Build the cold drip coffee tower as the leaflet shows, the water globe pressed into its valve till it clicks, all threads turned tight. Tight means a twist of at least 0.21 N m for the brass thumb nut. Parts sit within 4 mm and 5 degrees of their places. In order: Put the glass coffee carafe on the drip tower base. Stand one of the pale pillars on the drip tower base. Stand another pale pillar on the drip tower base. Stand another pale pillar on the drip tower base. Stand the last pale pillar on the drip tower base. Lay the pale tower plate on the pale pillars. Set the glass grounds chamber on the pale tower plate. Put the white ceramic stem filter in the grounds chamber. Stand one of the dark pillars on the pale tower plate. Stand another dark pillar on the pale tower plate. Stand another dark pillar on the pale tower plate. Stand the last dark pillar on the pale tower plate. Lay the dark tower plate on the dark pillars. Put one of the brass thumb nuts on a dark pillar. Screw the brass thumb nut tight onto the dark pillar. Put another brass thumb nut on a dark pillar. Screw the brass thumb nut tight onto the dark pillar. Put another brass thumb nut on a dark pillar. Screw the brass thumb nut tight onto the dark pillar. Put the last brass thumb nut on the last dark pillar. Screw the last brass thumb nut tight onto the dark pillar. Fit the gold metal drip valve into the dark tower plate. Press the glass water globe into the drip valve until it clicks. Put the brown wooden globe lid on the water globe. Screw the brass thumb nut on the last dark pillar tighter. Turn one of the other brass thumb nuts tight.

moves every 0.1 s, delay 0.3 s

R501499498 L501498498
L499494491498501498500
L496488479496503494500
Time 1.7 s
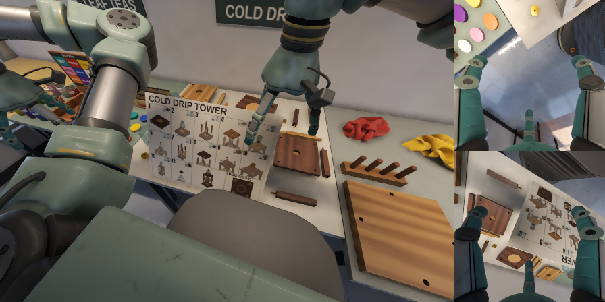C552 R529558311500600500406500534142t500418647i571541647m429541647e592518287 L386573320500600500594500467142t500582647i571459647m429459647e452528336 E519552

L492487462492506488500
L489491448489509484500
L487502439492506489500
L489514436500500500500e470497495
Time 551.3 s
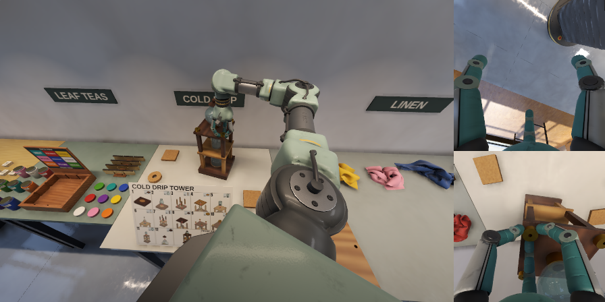C543 R498612393501600500425501566024t500482648i519511647m483510647e559554358 L412583122500600500555500583142t500582647i571459647m429459647e382525184 E443543

R500499498500502500500
R501499498500504501500
R501499499500510500500m514494493
R501499499500518500500
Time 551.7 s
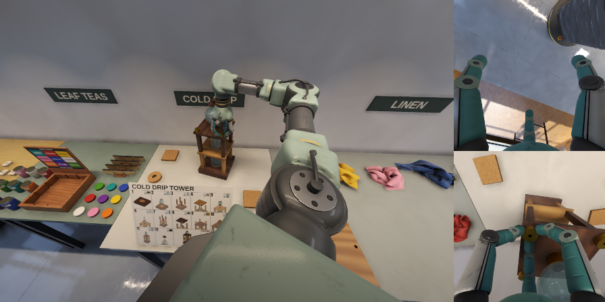C543 R498612392501600500425501566021t500482646i517510646m484508646e559554358 L412583122500600500555500583142t500582647i571459647m429459647e382525184 E443543

R500499499500526500500
R500499498500531500500
R500499498500533500500t500512495i481492491m513490493
R501499499500534500500t500513494i478494490m512488492
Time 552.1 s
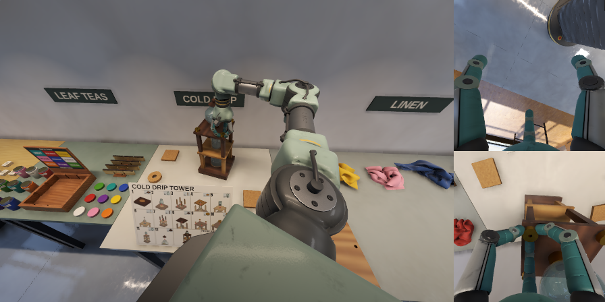C543 R498612392500600499432501573021t500482646i518509646m485510646e559554358 L412583122500600500555500583142t500582647i571459647m429459647e382525184 E443543

R501499499500533500500t500515493i474494488m512486491
R501499499501530500500i474496488
R500499499501525500500i475498489m513483490
R501499499500519500500i475500489m513481490
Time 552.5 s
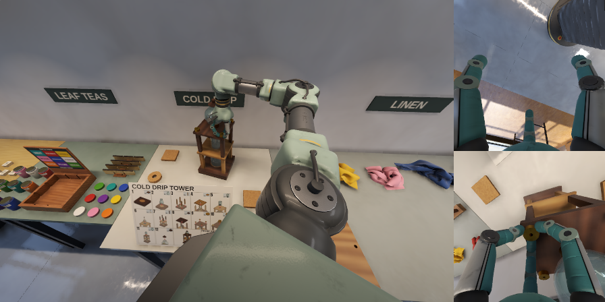C543 R498612392500600499461501592021t500482646i521506647m488512645e559554358 L412583122500600500555500583142t500582647i571459647m429459647e382525184 E443543

R501499500500513500500
Rt501514493i474503489m511478489
Rt501514493i474505489m511477489
Rt501514493i473506489m510476489
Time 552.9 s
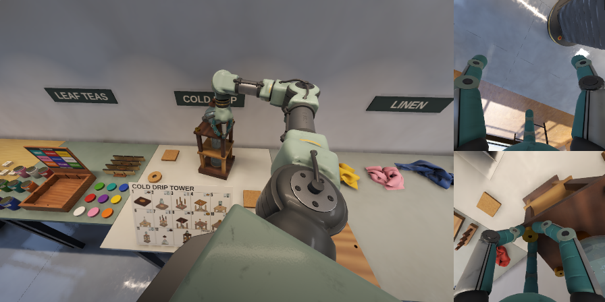C543 R498612392500600500489500599020t500483646i519503646m488514646e560554358 L412583122500600500555500583142t500582647i571459647m429459647e382526184 E443543

hold
Rt501514493m510475489
hold
hold
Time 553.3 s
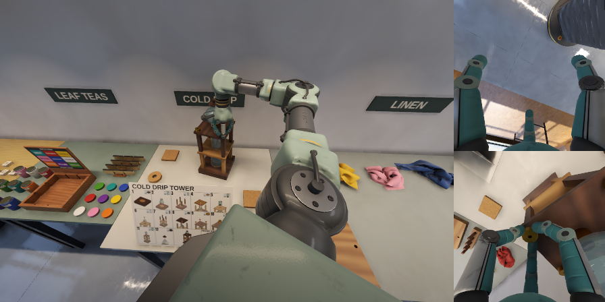C543 R498612392500600500495500600020t500483646i518503646m487514646e559554358 L412583122500600500555500583142t500582647i571459647m429459647e382525184 E443543

hold
hold
R502498499500500500500t501507497i487501495m508488495
R501498500500499500500t500499500i500499500m501500500
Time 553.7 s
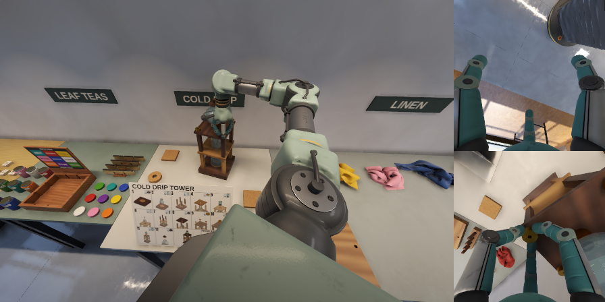C543 R498612392500600500494500600020t500483646i517504646m486513646e559554358 L412583122500600500555500583142t500582647i571459647m429459647e382525184 E443543

R501498500500498500500t500498500i501501500m499501500
R501498500500496500500t500498500i502502500m497501500
R501498499500485500500t500497500i502504500m496501500
R501498499500472500500t500495500i503506500m494501500
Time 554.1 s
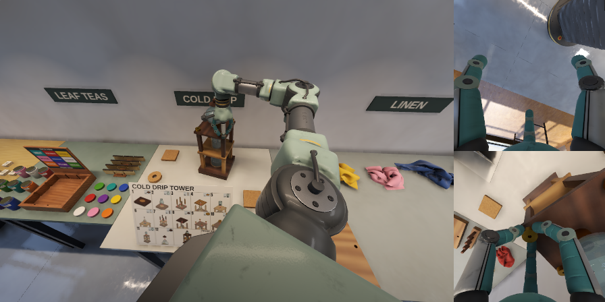C543 R498612393500600500494500600023t500481647i519503646m486514646e559554358 L412583122500600500555500583142t500582647i571459647m429459647e382525184 E443543

R500498499500459501500t500495500i503507500m495500500
R500498499500452501500i501506500m496499500
R501499498500451500500e497499500
R501499498500456500500t500505500i496500500m502496500
